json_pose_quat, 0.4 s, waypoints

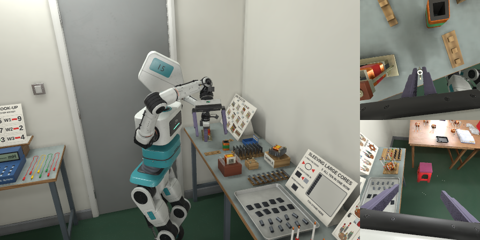R 429 -257 467, 27 -58 -77, -91 -42 0, 128. L 208 459 55, -1 0 -100, 32 -95 0, 15. Base. Camera 728 -1478 1060, -33 86 -38, 94 33 -5
{"right": {"position": [0.429, -0.257, 0.467], "rotation": [0.184, 0.793, -0.505, 0.288], "gripper": 0.128}, "left": {"position": [0.208, 0.459, 0.055], "rotation": [0.000, -0.987, -0.163, 0.005], "gripper": 0.015}, "base": [0.000, 0.000, 0.000]}

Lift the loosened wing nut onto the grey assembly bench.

{"right": {"position": [0.429, -0.257, 0.466]}, "left": {"position": [0.208, 0.454, 0.014], "rotation": [0.000, -0.987, -0.163, 0.002], "gripper": 0.000}}
